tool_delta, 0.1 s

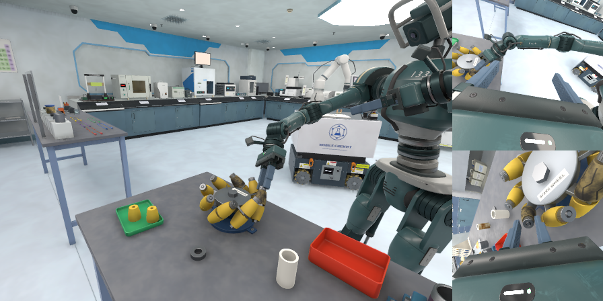R 126 306 603, -28 70 -65, -32 57 75, 29. L 382 54 580, -47 39 79, 84 -8 54, 110. Base. Camera 424, 1 31 95, 100 -3 0

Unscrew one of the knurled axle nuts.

R500500500500499547500 L500500500 B500500500
